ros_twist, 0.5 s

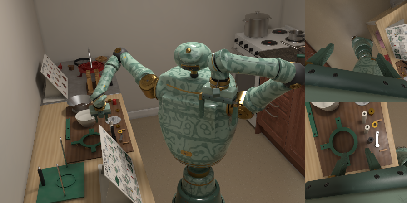R 109 -563 195, -30 -29 -91, -68 73 -1, 45. L 355 233 545, 7 0 -100, 0 -100 0, 110. Base. Camera 1330 595 1168, -74 -48 -47, -52 85 -6

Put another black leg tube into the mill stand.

right_twist: {linear: {x: -0.113, y: 0.023, z: -0.077}, angular: {x: 0.00, y: 0.00, z: -0.41}}
right_gripper: {position: 0.045}
left_twist: {linear: {x: -0.001, y: 0.000, z: 0.000}, angular: {x: 0.00, y: 0.00, z: 0.00}}
left_gripper: {position: 0.110}
cmd_vel: {linear: {x: 0.000, y: 0.000}, angular: {z: 0.000}}
